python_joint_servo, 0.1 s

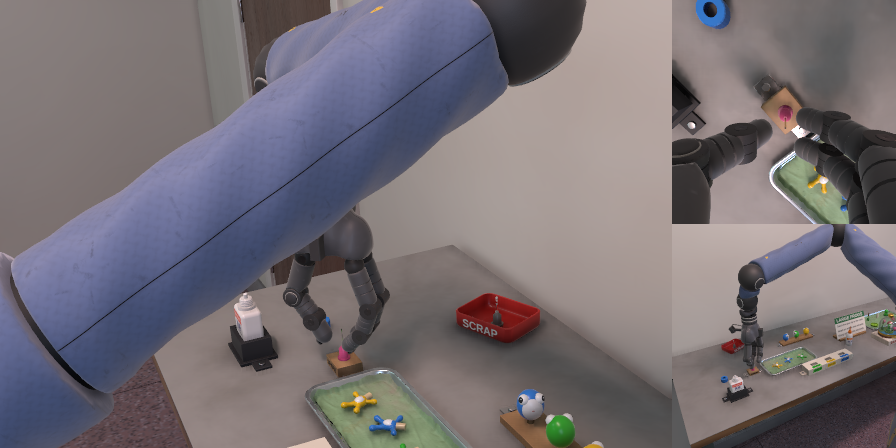R joints 122 32 -118 111 -71 21 -118, 719 -144 60, 0 1 -100, 24 -97 -1, 20, tips 0 -22 177, 15 20 178, -15 21 178. Torso joints 460. Camera -149 -841 638, 73 58 -36, 59 -80 -9
arm.servo_j([2.124, 0.556, -2.059, 1.933, -1.237, 0.367, -2.062])
arm.gripper.move(0.020)
arm.move_thumb(0.000, -0.022, 0.177)
arm.move_index(0.015, 0.020, 0.178)
arm.move_middle(-0.015, 0.021, 0.178)
torso.move(0.460)

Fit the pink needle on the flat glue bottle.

arm.servo_j([2.117, 0.557, -2.060, 1.934, -1.234, 0.358, -2.061])
arm.move_thumb(0.000, -0.022, 0.176)
arm.move_index(0.015, 0.020, 0.177)
arm.move_middle(-0.015, 0.021, 0.179)
